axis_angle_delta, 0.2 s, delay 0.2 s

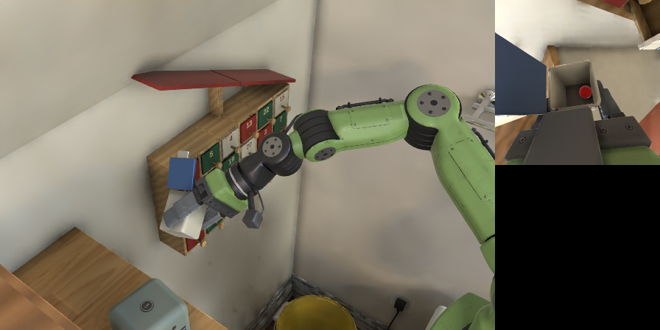R 585 126 1160, 52 64 -56, -14 -59 -80, 60. Camera 101 579 1846, 45 -62 -64, -80 -59 0

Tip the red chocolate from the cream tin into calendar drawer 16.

position: 0.1 -0.9 -0.3; rotation: 0.20 0.57 -0.80 6.2; gripper: 5.0
